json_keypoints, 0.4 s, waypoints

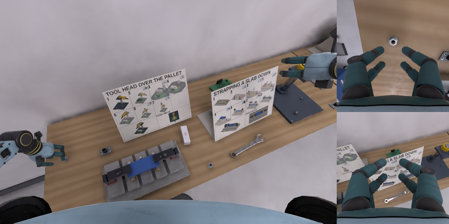R 498 -389 1269, 76 7 -64, 9 -100 0, 24, tips 19 -20 131, 19 20 131, -19 20 131, -19 -20 131. L 319 529 878, 0 0 -100, 45 -89 0, 34, tips 19 25 131, 19 -25 131, -19 -25 131, -19 25 131. Base. Head 0 57. Camera 122 0 1588, 54 0 -84, 0 -100 0
{"right": {"points": [406.7, -397.1, 1346.1, 496.2, -367.0, 1269.0, 500.1, -410.8, 1268.9], "thumb": [18.6, -20.0, 131.3], "index": [18.6, 20.2, 131.0], "middle": [-18.6, 20.2, 131.1], "ring": [-18.6, -20.2, 131.3]}, "left": {"points": [318.8, 529.7, 997.6, 331.1, 505.1, 877.7, 306.8, 553.6, 877.5], "thumb": [18.8, 25.3, 130.9], "index": [18.6, -25.1, 131.0], "middle": [-18.6, -25.1, 131.0], "ring": [-18.6, 25.4, 130.7]}, "base": [0.0, 0.0, 0.000], "head": [-0.001, 0.999]}

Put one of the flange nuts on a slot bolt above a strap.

{"right": {"points": [406.5, -397.0, 1346.1, 496.2, -367.0, 1269.0, 500.0, -410.7, 1269.0], "index": [18.6, 20.4, 131.0], "middle": [-18.6, 20.3, 131.0], "ring": [-18.6, -20.7, 131.2]}, "left": {"points": [317.2, 525.4, 936.2, 329.6, 501.8, 816.1, 304.8, 550.4, 816.4], "thumb": [18.8, 25.5, 130.9], "index": [18.6, -25.4, 131.1], "middle": [-18.6, -25.4, 131.1], "ring": [-18.6, 25.7, 130.8]}}
